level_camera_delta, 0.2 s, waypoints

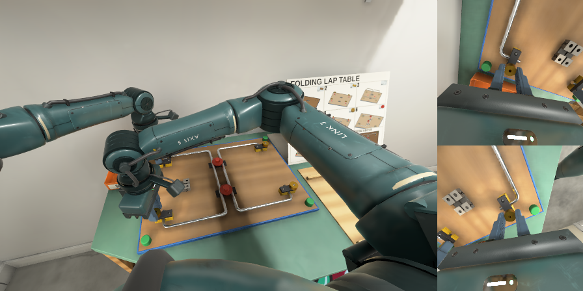R -163 410 212, 0 100 -1, -4 -1 -100, 22. L -209 410 407, 1 100 0, 38 -1 -92, 23. Base. Head -19 41. Camera 468, 0 66 75, 100 0 0

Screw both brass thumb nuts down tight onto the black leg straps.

R499502499500500499493 L499502500500500500491
